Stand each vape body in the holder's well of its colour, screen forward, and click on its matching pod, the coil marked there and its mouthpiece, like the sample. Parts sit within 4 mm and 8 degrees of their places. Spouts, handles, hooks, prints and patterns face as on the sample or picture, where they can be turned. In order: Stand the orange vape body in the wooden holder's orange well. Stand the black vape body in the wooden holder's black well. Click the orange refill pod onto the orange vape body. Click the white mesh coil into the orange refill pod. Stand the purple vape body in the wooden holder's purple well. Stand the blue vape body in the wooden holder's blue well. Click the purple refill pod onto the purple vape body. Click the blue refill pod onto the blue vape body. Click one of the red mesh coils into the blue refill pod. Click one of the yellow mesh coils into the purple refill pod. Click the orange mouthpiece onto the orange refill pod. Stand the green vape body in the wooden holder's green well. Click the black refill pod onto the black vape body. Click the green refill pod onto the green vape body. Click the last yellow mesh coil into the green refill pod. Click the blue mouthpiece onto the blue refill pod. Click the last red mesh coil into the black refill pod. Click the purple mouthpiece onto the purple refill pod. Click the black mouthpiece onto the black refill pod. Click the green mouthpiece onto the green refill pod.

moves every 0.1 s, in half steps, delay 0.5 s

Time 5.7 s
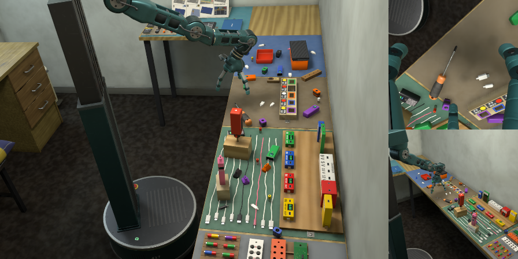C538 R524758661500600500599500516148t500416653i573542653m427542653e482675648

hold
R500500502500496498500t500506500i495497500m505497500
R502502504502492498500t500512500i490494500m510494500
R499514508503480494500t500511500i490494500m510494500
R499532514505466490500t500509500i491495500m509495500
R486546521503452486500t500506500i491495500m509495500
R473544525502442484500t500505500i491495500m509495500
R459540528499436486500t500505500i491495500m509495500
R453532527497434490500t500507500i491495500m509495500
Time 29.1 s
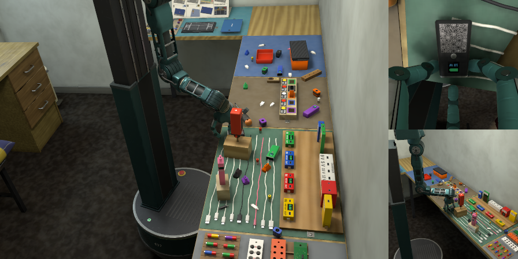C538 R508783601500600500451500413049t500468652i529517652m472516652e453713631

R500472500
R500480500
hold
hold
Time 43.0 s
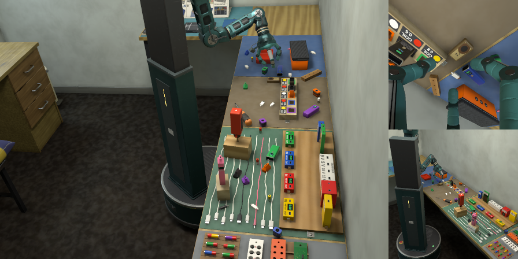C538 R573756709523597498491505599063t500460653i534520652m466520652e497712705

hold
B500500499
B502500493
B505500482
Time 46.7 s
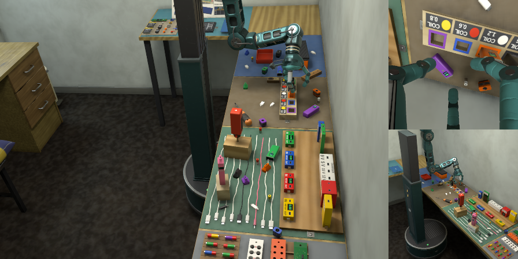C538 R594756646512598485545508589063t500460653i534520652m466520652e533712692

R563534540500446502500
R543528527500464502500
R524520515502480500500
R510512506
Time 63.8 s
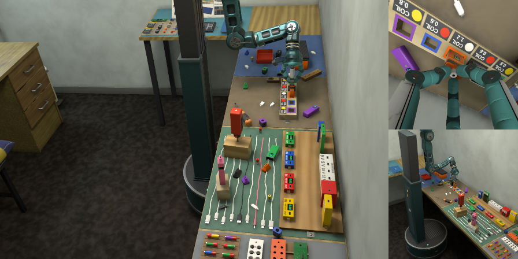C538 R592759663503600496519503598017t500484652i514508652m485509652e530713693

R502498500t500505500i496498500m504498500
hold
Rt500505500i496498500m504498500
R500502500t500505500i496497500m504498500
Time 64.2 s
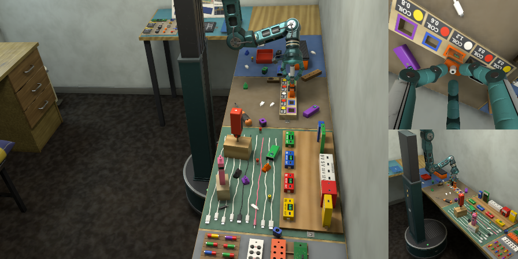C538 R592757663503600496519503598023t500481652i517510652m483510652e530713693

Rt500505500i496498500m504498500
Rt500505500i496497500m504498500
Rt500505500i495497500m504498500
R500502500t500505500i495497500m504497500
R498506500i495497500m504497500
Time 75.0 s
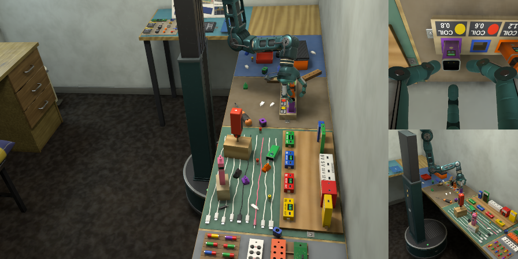C538 R588759633526596496562486577047t500468652i528516652m474515652e533712688

R497498591486438518500
R495504590486436518500
R494508588488436517500
R494512586490436517500
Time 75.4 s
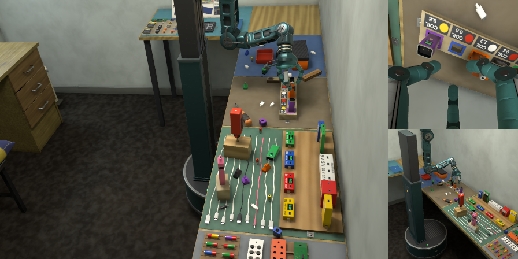C538 R587753652518598491524505597047t500468652i528516652m473516652e520712696

R497516583492436516500
R499520581494436518500
R502520578496436517500
R503522573496434517500
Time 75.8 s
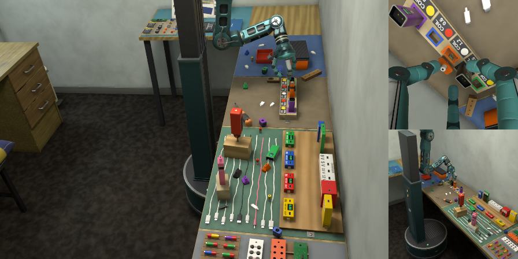C538 R586753671510598485477517596047t500468652i528516652m473516652e511711694

R505524571498434517500
R506526568498434517500
R506526568498436517500
R506526568500436516500
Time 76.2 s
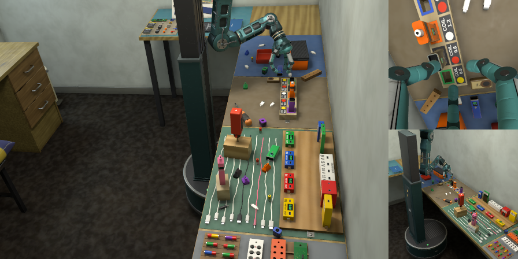C538 R585756686505598483439517577047t500468652i528516652m473516652e509711689

R508526568500436516500
R508528566500436518500
R507528562500438516500
R505526554501446514500
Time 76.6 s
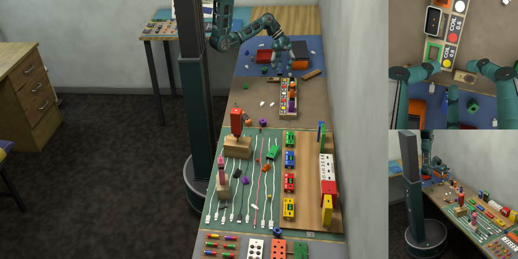C538 R586761701502598481409509540047t500468652i528516652m473516652e511711686

R504524542503460512500
R502522526502474508500
R501516512501486504500
R499508504
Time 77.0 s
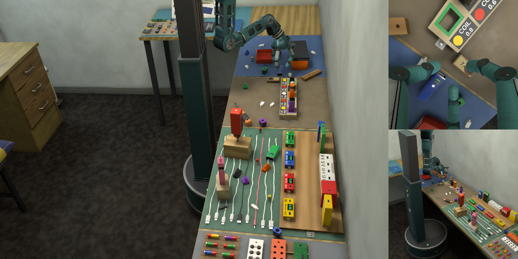C538 R587767715498598480400497494047t500468652i528516652m473516652e516712688

hold
hold
R500510498502502500500t500502500i498499500m502499500
R500524498502504500500t500501500m501499500
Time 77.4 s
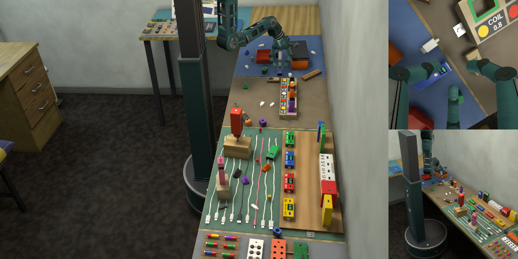C538 R588771722496598479406490468047t500468652i528516652m473516652e520712690

R498532499500504500500
R500532500
R500532500t500501500i499499500m501499500
R500528500i498499500
R500522500
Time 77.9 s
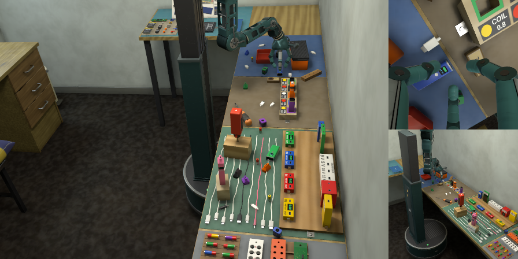C538 R588773723496598480406490468047t500469652i528516652m473516652e520712690

R500514500m501499500
R500508500
Ri499499500
hold
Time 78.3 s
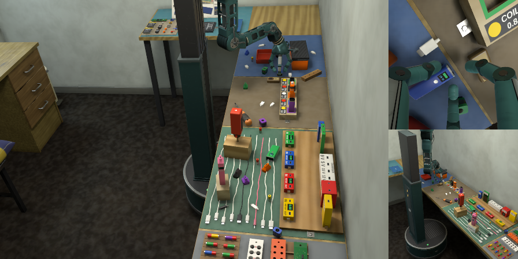C538 R588780723496598480405490469044t500470652i526515652m474515652e520712690

Rm501499500
Rt500501500i498499500
Rt500504500i496498500m504498500
Ri496498500
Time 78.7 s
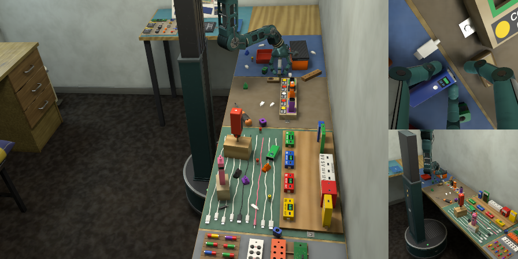C538 R588783722496598480405490469041t500470652i525514652m475514652e521712691

Rt500504500i496498500m504498500
Rt500504500m503498500
Rt500499500i499500500m501500500
Rt500499500
hold
Rt500502500i499499500m502499500
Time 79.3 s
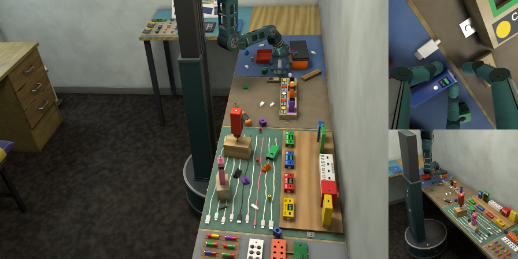C538 R588783723496598480405490469033t500474652i520512652m479512652e521712691

hold
hold
R500496500m501499499
R500488500
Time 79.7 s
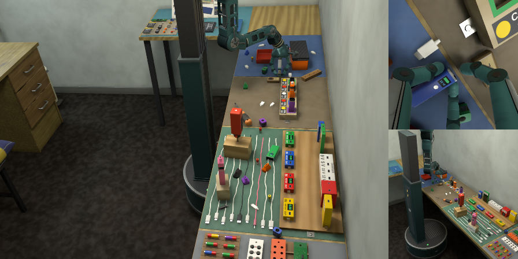C538 R588783723496598480405490469031t500474652i519511652m480512653e521712691

R501476504504500499500
R502466508510500498500
R504458516514500499500
R504454524518500498500
R506454532518500496500
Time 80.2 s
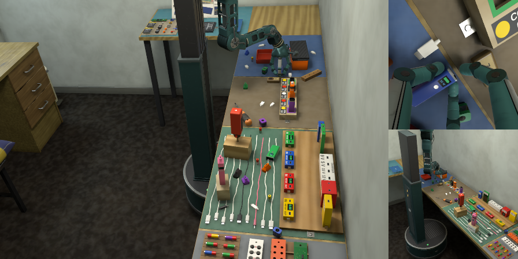C538 R588782723496598480405490469030t500474653i518510652m480512653e521712691

R506460535518500496500
R508468533514500499500
R506478523510500500500
R503488512506500499500
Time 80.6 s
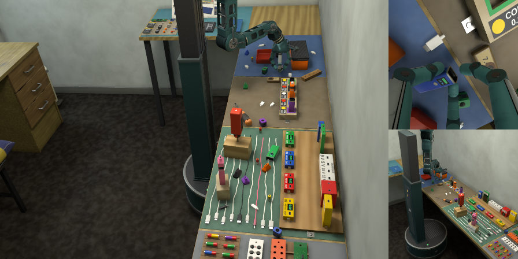C538 R588775725497599487405493469030t500475653i518510652m480512652e519712690

hold
R500500500
hold
R500498500t500503499i498499499m503498499
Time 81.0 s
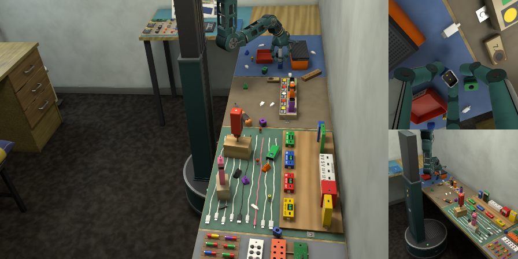C538 R590767732500600499405499468030t500475653i518510652m480512652e519712690

R500490498500502500500t500505498i495497497m507496497
R499482496500506500500t500506498i495497497
R493478489501522496500t500506498i495497498m507496497
R487478480500540492500
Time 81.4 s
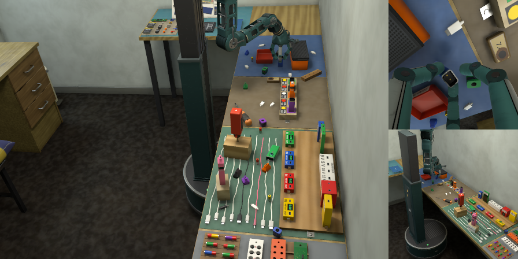C538 R590766733500600500405500468030t500475653i518510652m480512652e519712690

R483482473501554487500i499499500
R484484469503564485500
R487486470506568482500
R491488471508568482500
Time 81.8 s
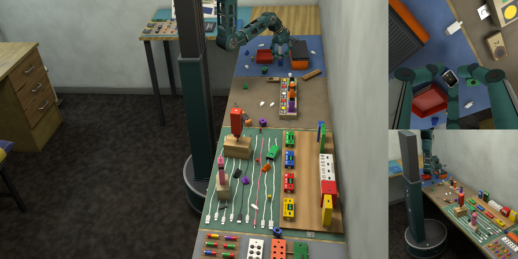C538 R589763732501600500403501475024t500476652i513507650m481511652e518712689

R496490474510568481500
R501492477512568481500
R504494481516568480500
R508496482518566479500
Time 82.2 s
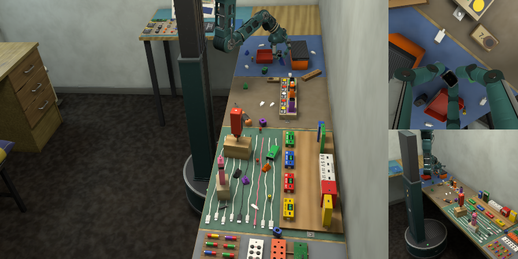C538 R586760726512599500402512518023t500476652i511507649m481511652e515711684

R510496481522564480500
R510496483524564480500
R510496483526564479500
R513496485528562479500
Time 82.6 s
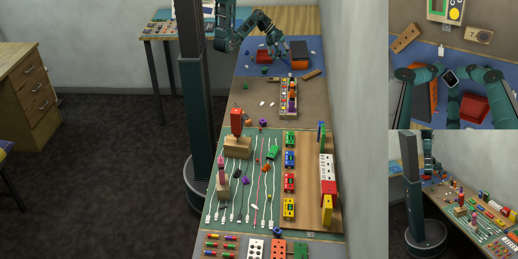C538 R586758722524597500421520558023t500476652i511507649m481511652e515711682

R513496485530560478500
R511498485532560478500
R511498485534558479500
R511496485536556479500
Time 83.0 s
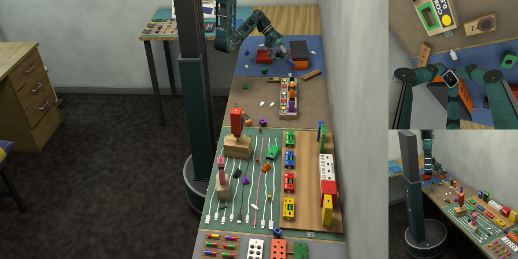C538 R589757718538592500459517590023t500476652i511507649m481511652e516711683

R509494487538556479500
R510494489540554478500
R508494490537548481500
R506494492533540484500
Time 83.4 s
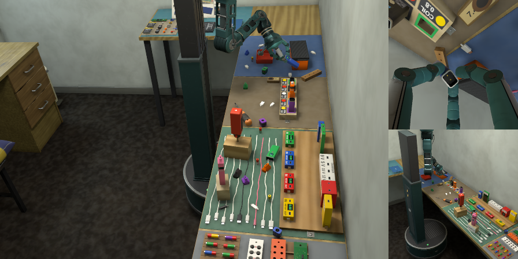C538 R592756714554584500507495600023t500476652i511507649m481511652e516712684

R503494495524528490500
R501496498515518494500
R502498500507508496500
hold
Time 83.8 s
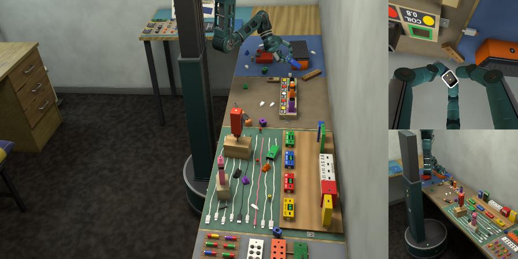C538 R594755712565576499538469587023t500476652i511507649m481511652e514711684

R500500500500500500500
hold
Rm507497498
B499500503
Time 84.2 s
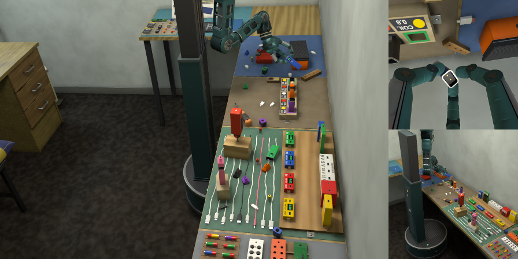C538 R594754711570572498550453573023t500476652i511507649m481511652e512711683

B497500510
B495500518
B493500525
B491500531
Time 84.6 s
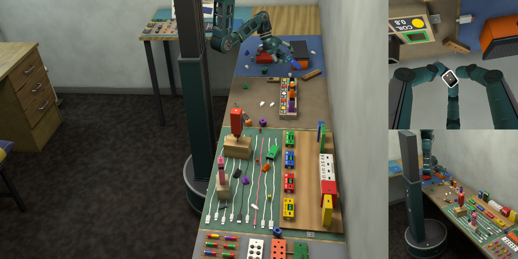C538 R595754711570571498550453572023t500476652i511507649m481511652e512711683

B489500538
Rm507497497 B488499545
Rm507497497 B486499552
Rm507497497 B484499557
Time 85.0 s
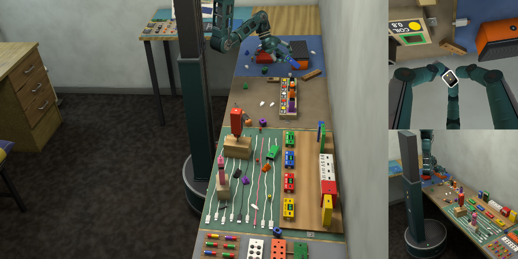C538 R593754714570571501548453574023t500476652i511507649m481511652e511711684

Rm507498497 B482499561
R498498502m507498498 B481499566
Rm507498498 B480499571
Rm507498498 B479498576
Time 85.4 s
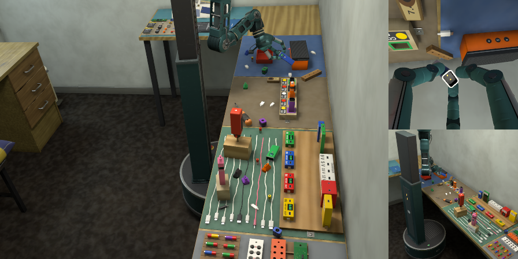C538 R586754725570571509539453579023t500476652i511507649m481511652e509711685

Rm507497497 B478498579
Rm507497497 B477498581
Rm507497497 B476498582
Rm507498497 B475498585
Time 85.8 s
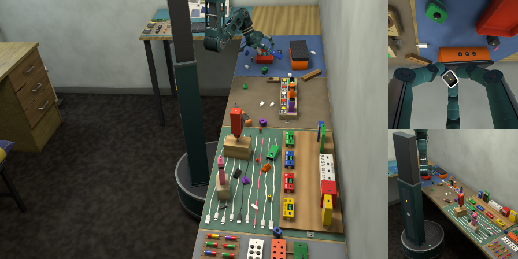C538 R570754742566571523521453586023t500476652i511507649m481511653e502711687

Rm507498497 B475498587
Rm507498497 B475498587
Rm507498497 B475498588
Rm507498498 B475498587
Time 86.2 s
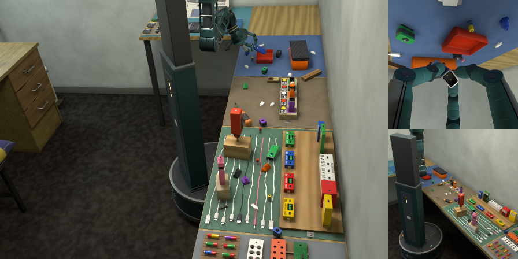C538 R551754755560571536503453588023t500476652i511507649m481511653e497711687

Rm507498498 B476498586
Rm507498498 B477498584
Rm508498497 B477498581
Rm508498497 B478498578
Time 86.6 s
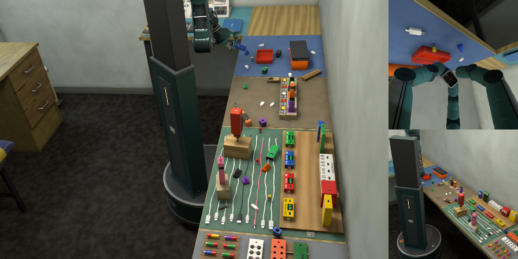C538 R525754765549571550481453586023t500476652i511507649m481511652e490711686

Rm508498497 B478498576
Rm508498497 B480498572
Rm508498497 B481498566
Rm508498497 B483498561
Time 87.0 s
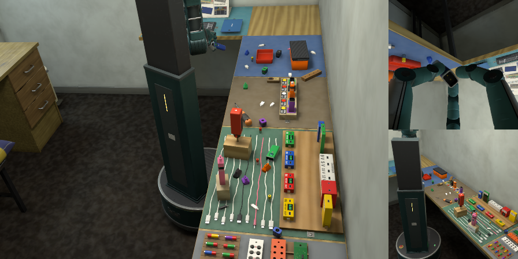C538 R497754768535571561460453579023t500476652i511507649m481511653e483711683

Rm507498497 B484498556
Rm507498497 B485499550
Rm507498497 B487499544
R502500499m507498497 B489499538
